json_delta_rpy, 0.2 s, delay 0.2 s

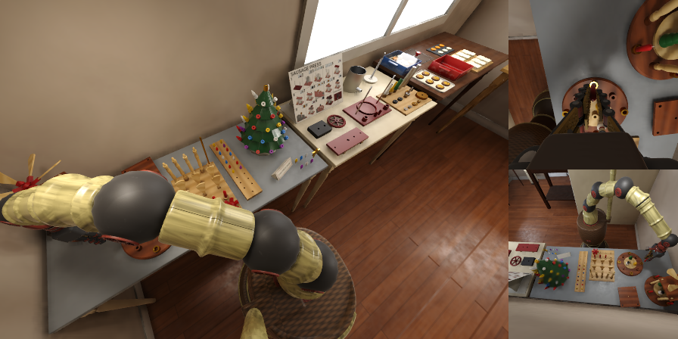R 405 618 881, 0 -2 -100, 98 17 -1, 12. Base. Camera 40 173 1589, 50 -21 -84, -38 -92 1

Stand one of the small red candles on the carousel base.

{"arm": {"position": {"x": -0.1, "y": -0.1, "z": -6.4}, "grip": 0.00}}
